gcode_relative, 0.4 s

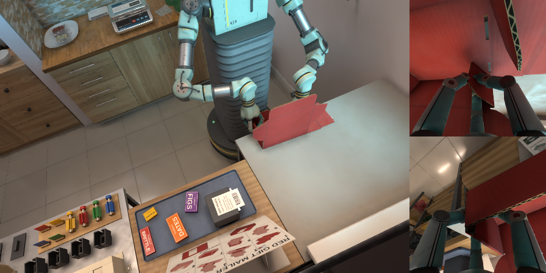R 474 -114 809, 29 1 -96, 82 51 26, 12, tips 0 -13 142, 16 14 142, -8 -1 139. L 548 91 820, 31 -12 -94, -30 93 -22, 0, tips 0 5 143, 4 -7 146, -5 -6 145. Base. Camera 1108 -426 1802, -57 6 -82, 32 93 -16

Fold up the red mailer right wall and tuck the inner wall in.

T1 G91 G1 X-0.4 Y1.4 Z5.5 A0.0 B0.0 C0.0 S0.0
T1 M100 (thumb) 0.0 -1.2 0.3
T1 M100 (index) -1.0 -3.6 -2.4
T1 M100 (middle) 0.7 5.3 1.6
T2 G91 G1 X0.0 Y0.0 Z0.0 A0.0 B0.0 C0.0 S31.1
